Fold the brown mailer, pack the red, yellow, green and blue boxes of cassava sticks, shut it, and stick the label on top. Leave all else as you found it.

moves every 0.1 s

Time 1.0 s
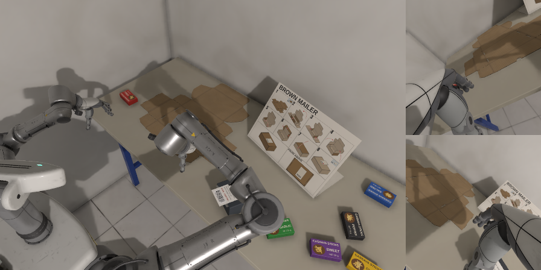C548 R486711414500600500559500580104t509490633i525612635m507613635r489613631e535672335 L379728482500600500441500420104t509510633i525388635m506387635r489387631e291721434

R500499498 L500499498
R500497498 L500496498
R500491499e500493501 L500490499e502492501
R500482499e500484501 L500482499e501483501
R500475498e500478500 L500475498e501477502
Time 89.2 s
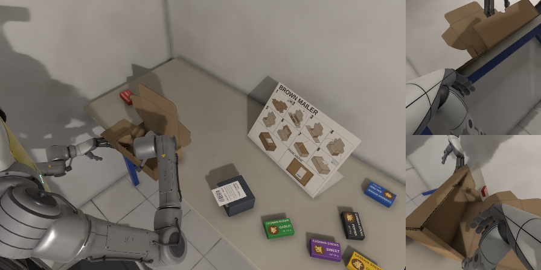C548 R455732443550580534439505579064t512513634i525595635m506590635r489590632e469702326 L372784480554579529431561461084t510499634i525399636m506399635r489398632e287710400

R475494524493505517500i500497500e487498538
R476500524494505517500i500497500e487497534
R479508522494505517500
R487519516494505517500i500497500
R494528508494505517500i500497500e497498511
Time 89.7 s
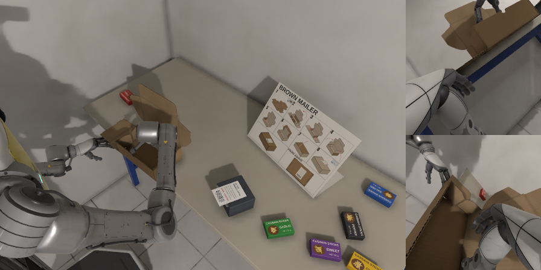C548 R443737455523596518447497585061t512513634i525590635m507589635r489590632e462701342 L372784480553579529431561461084t510499634i525399636m506399635r489398632e286710400

R499535502495504514500e501498504 L500499499
R502539499497503510500e496502500
R502537498
R501531498 L499498499
R499523498501500500500 L495486502
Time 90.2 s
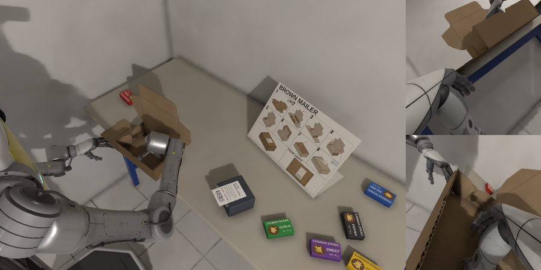C548 R443755455511599513451494587060t512513634i525589635m507589635r489590632e459702343 L371783480553580529431561461084t510499634i525399636m506399635r489398632e286710400

R500518498 L490471506
R500510498 L489461507500501500500
R501509497500500500500 L492460506500503500500
Rt500502501 L497466507500509500500
L498476508500515500500
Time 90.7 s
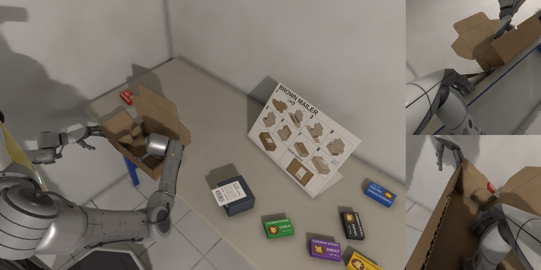C548 R442757455512598512451495587060t512512634i525589635m507589635r489590632e458702344 L367765483555580525427560467084t510499634i525399636m506399635r489398632e273700406

L499480509501518499500m500499500
L499482508500519499500
L501482507500519500500
Rt500503500 L503481507500519500500
L504481506500519500500
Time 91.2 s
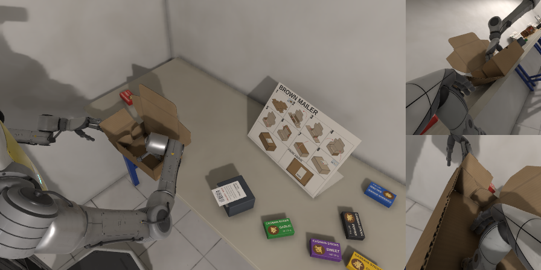C548 R442757455513599512451496587060t512512634i525589635m507589635r489590632e458702344 L368756487560580506421561493084t510499634i525399636m506399635r489398632e268687431

L505482505500519500500
Rt500503501 L507482505499519500500
L508482505499519500500m500499500
L510482504500519500500
Rt501504501 L511483503500519500500
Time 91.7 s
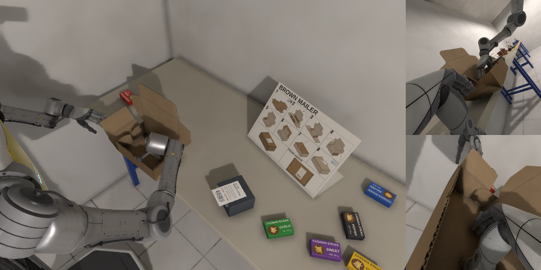C548 R442757455513599512451496587060t512512634i525589635m507589635r489590632e458702344 L372748488559579486423561519084t510499634i525399636m506399636r489398632e273676452

L513483502500518501500
L514483501501518503500
L515483500501518504500
Rt501504500 L516484499502518505500
L512489499502512504500m501498499
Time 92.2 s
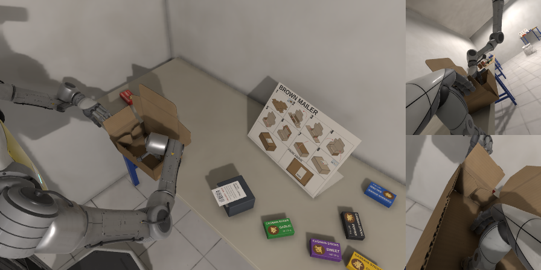C548 R442757455513599512451496587060t512513634i525589635m507589635r489590632e458702344 L378740488547583471430556544084t510499634i525399636m506399636r489398632e284669467

L505494499501505502500
hold
hold
Rt501504500 L509494498501506502500i500501500m500501500
L517489497502512504500t501496500i500504500m499505501r500504500
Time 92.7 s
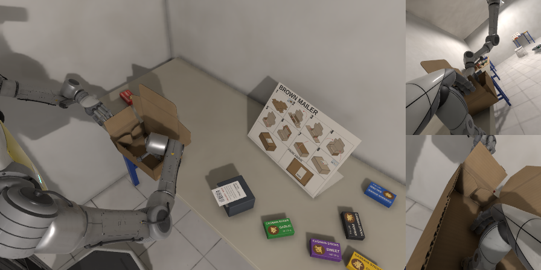C548 R442757455513598512451496587060t512513634i525589635m507589635r489590632e458703344 L379739488544584469431554548084t510499634i525399636m507399635r489398632e287667471

L522486496504511505500t501493500i500508500m499508501r500507500
L523486495505507506500t502490500i500510500m499510500r500510500
L525486493505503506500t501496500i500505500m500505500r500504500
L526486492505501506500t501496500i500505500m500504500r500505500
L527488492505500506500t500501500i500501500m501500500r500504500
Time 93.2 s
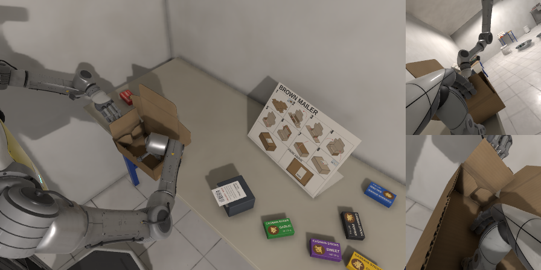C548 R442757455513599512451496587060t512513634i525589635m507589635r489590632e458703344 L392732485531591473431541560064t512490634i525410636m506411635r489408632e295661478

L526490492505500505500t500489500i500507500m500503500
L519493494504500504500t502474497i499514499m500507499
L512495495503500502500t503464493i499520497m499510498
L513496495506500502500t499506500i500496500m500496500
L519496493511500503500i501488501m500491501
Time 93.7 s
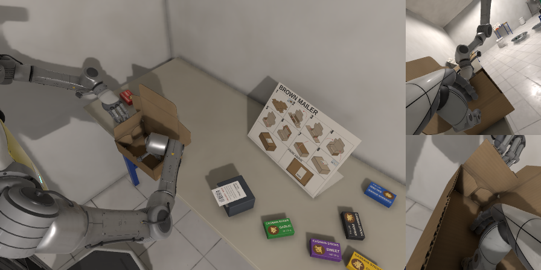C548 R442757455513599512451496587060t512513634i525589635m507589635r489590632e458703344 L400729482525595480429533563025t517463631i524425634m506419634r489411632e300658482

Rt501505500 L523498492514499503500
L523502491514499503500m500494501
L522506492515499503500
L521509494516498503500t500501500
L518513497516497502500m499500500
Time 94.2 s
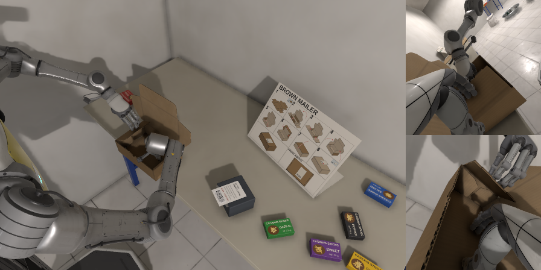C548 R443757455513599512451496587059t512513634i525589635m507589635r489590632e458703344 L412732480519598509426509567059t512487634i525414635m507409636r489411632e308653487

Rt501505501 L514515499515497501500i500496500m500502500
L508511499510499501500
L503504499i499497500
hold
hold
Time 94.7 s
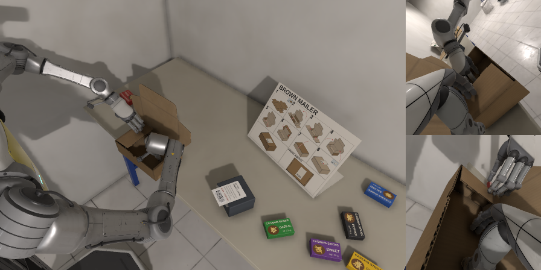C548 R442757455513599512451496587059t512513634i525589635m507589635r489590632e458703344 L415736480518596520425500566060t512487634i524411635m507411636r489411632e313650489

hold
L499501501501500499500
L498501503502499498500
L497502504502499498500i501499501
L497503503502500499500
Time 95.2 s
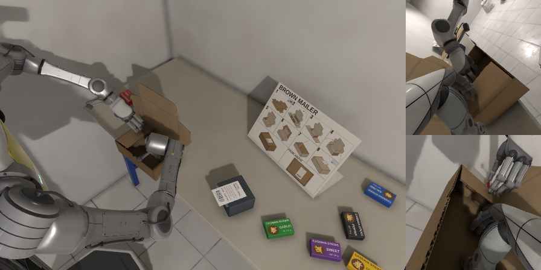C548 R442757455513599512451496587059t512513634i525589635m507589635r489590632e458703344 L414736482520595522425501566061t512487634i525408636m507411636r489411632e311651488

Rt501504500 L499507500503500498500i501501500
L502511498504500497500i500503500
L502514499504500497500
L500515501504500497500i500502500
L498514503504500497500i500502500
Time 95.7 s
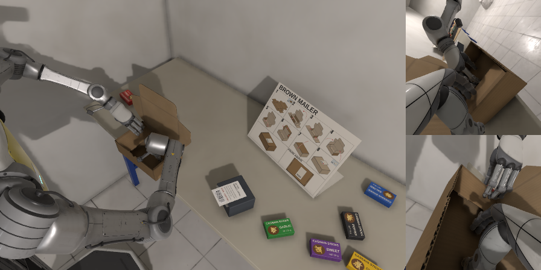C548 R442757455512599512451496587059t512513634i525589635m507589635r489590632e458703344 L414742482526593527425501566060t512487634i525410636m507411636r489411632e310655487

L496513504504500498500
L497509503i500502500
Li500503500
hold
hold
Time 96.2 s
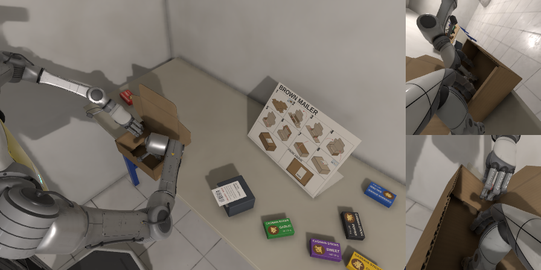C548 R443757455512599512451496587059t512513634i525589635m507589635r489590632e458703344 L413744483527592530425501566060t512487634i525410635m507411636r489411632e308658485

L504504497502500499500t500498500i500501500m500502500r500502500
L507508495503499498500t501495500i501500500m500505500r500505500
L506512495504499497500i500499500m500505500
L503514498505500497500t501496500i501500500m500506500r500505500
L501515500504500497500t501496500i500501500m500501500r500505500
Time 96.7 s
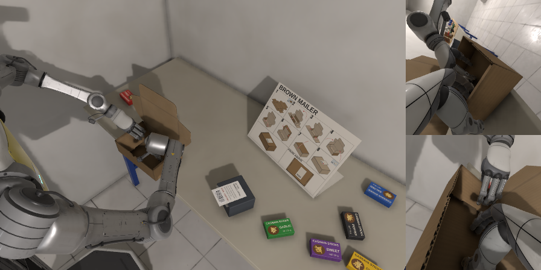C548 R443757455512599512451496587059t512513634i525589635m507589635r489590632e458703344 L416749482531588535425500566053t513482634i525409635m507416636r489417632e309661484

L501514501504500497500i500501500r500505500
L501513501504500497500t501497500r500506500
L501512501504500497500t500497500r500506500
L501508500t500497500r500506500
L501503499t500497500r500500499
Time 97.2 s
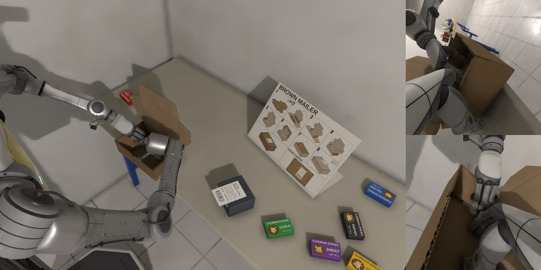C548 R442757455513599512451496587059t512513634i525589635m507589635r489590632e458703344 L416755482535585539425501566049t514477634i525410635m507415636r489424632e308669480

Lt500497500
L501501499t500497500r500499500
L501501499t500497500
Lt500497500r500499500
L501500499500501499500t500497500
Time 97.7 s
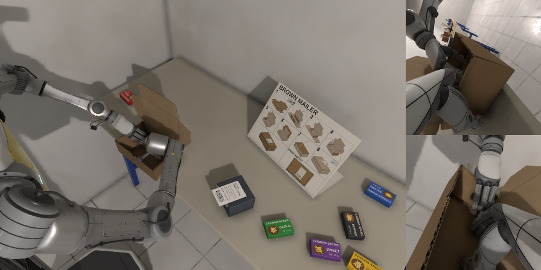C548 R442757455512599512451496587059t512513634i525589635m507589635r489590632e458703344 L417755482535585539425501566045t515473634i525410635m507415636r489422631e308669480

L500499500500501498500t500497500
L499500501499501498500t500497500
L499500502499501498500
L499500502499501498500t500498500
Rt501504501 L499500502500501497500t500498500
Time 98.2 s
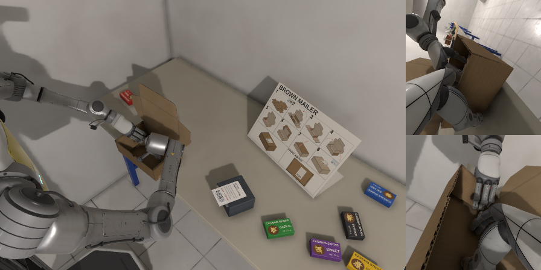C548 R442757455512599512451496587059t512513634i525589635m507589635r489590632e458703344 L417755483539584537426504568042t515470634i525409635m507414636r489421631e305674476

L499499502500502497500t500498500
L498499502499502498500t500498500
L499500502499501498500t500498500
R501509498 L499500502499501497500
L498500501t500498500r500500501
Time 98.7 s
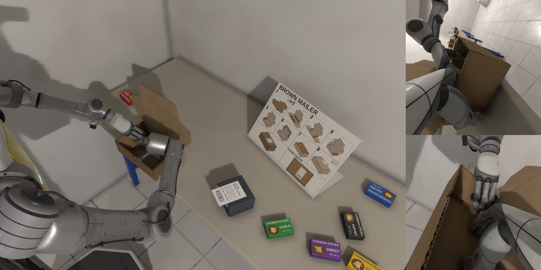C548 R442757455512599512451496587060t512513634i525589635m507589635r489590632e458702344 L416755484545583534429510570039t516467634i525409635m507414636r489420631e302680471

L499499501500501498500
hold
L500500501t500498500r500501499
Rt501504500 L500500501500500500500
hold
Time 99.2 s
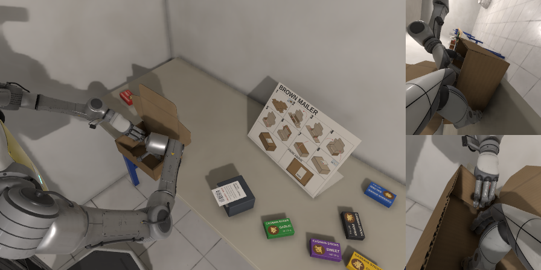C548 R442757455512599512451496587060t512513634i525589635m507589635r489590632e458702344 L416755484546582533430511571037t516464634i525409635m507414636r489420631e301681469

Lt500498500
Lr500501500
L502499498r500501500
L503499497t500498500r500501500
L504499496r499500500
L504499496t501487496i499509500m500505499r500498500
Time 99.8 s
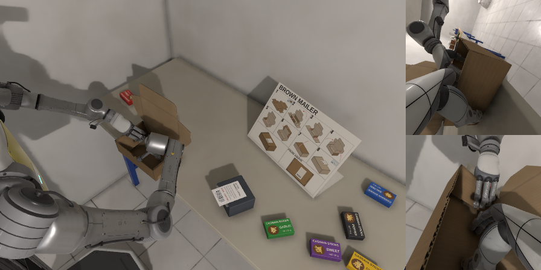C548 R442757455513599512451496587060t512512634i525589635m507589635r489590632e458702344 L417754483546582534430510570037t516465635i525410635m507415636r488420631e301681470

Rt501505500 L503499498t503470486i499519498m500510497
L500500500t506455474i498527495m500514496
L500499500t506457475i499521496r500502500
Rt501507500 L499499498t505459477i499518496m500510498r500507499
L499499498t505461478
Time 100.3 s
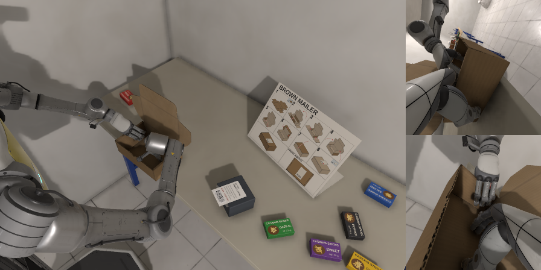C548 R442757455513599511451496587061t512512634i525589635m507589635r489590632e458702344 L416755485546582534430511570020t518457632i524419635m507422634r489423631e301681469

Rt501507500 L498499499t505462478i499519495r500506499
Rt501507500 Lt504462478m499511497r500499500
Lt504462478i498520495m499513497r500505499
Lt504463478r500505499
Lt504463478
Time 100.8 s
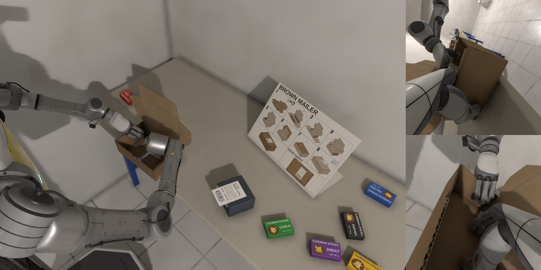C548 R442757455513599511451496587061t512511634i525589635m507589635r489590632e458703344 L415755485546582534430510570006t519451631i524429633m506429633r489428630e301681469

Rt501508500 Lt504463478i499515496m500510498r500504500
L503498495t503466480m500509498r500504500
L505498494t502466480m500509497
Rt502510501 L506498493t502466479i499512496r500505499
L507497492t502465478r500503499
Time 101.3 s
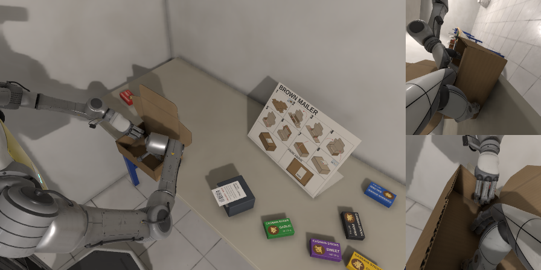C548 R443757455513599511451496587063t512509634i525588635m507589635r489590632e459702344 L415755485545582534430510570004t519450632i524430633m507430634r489429631e301681470

Rt502512501 Lt502465478r500502499
Rt502514500 L503498495t502465478
Rt501512500i500497500m500498500 L501498497t502465478r500503499
Rt501522498i499489499m500495499 L499498498t501466479m499509496r500505499
Rt503534494i499482497m500491498 L499499499t501466479
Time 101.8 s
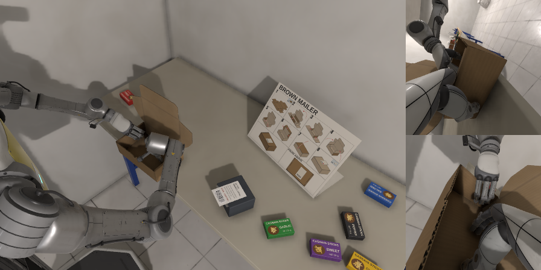C548 R443757455513599511451496587058t512509634i524582635m507585634r489590632e459702344 L416755485546582534430510571003t519448631i524429634m506429634r489428631e301681470

Rt503537493i499484497m500492498 L498499499t500467480m500510496
Rt501504500i501509501m500503501r500497500 L499499499t500467480r500504499
Rt498488501i501517502m500508502r500499500 Lt500468480
Rt496476503i501520503 Lt499468480
Rt496475502i501514501 Lt499467480i499515496m499513495r500508498
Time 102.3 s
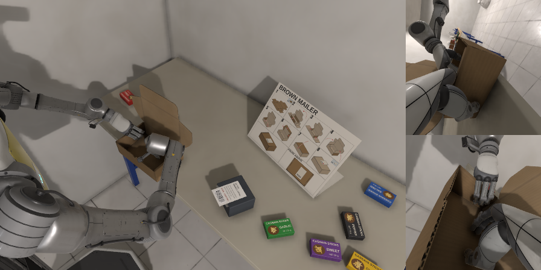C548 R442757456511598513451494587044t515528632i525587635m507588635r489588632e458703344 L415755485546582534430510570003t519448631i524428634m507428634r489428631e301681469

Rt496474502i500505500 Lt499468481
Rt495472502i500499500 L499499500t499468481r500508497
R502504494t495472501i500496500 Lt498468481
R503491495t495469499i500501500m500503500r500504500 Lt498468481
R503474496t496471496i500505500m500507500r500507500 Lt498468481m500514495
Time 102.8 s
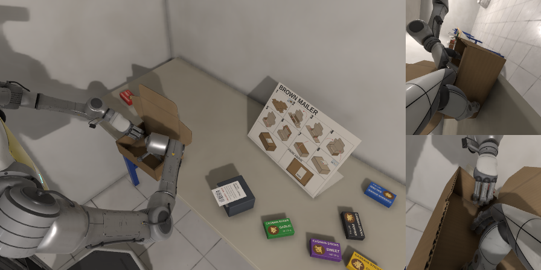C548 R442756455512599512451495587072t511501634i525589635m507589635r489589632e459703343 L415755485545582534430510571003t519448632i524428634m506429634r489428630e301681470

R501454498i500509500m500510500r500510500 Lt498467480
R502446497t500502500i500510500m500511500r500511500 Lt497468480i499516495
R510446492t501507502i500511500m500511500r500511499 Lt497468481
R521452485t500504503i500511500m500511500r500511499 L501499498t497468481
R533464477t499497501m500511500r500510500 L507499499t497468481
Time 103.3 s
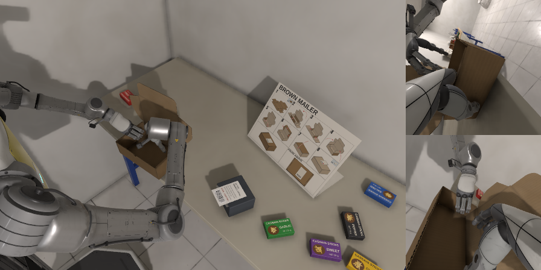C548 R448729451511598514451493587099t509492634i525608636m507607635r489608631e467698341 L415755485546582533430510570003t519448632i525428634m507429634r489429630e300681469

R542476472i500506499r500507500 L514499501500502500500t496468480
R547486469 L520499502t496468480i499515495
R549490468 L522499503500502499500t496468481m499513494
R548492467i500501500 L524499503500502499500t496468481
R547492467 L525499504500503500500t496468481
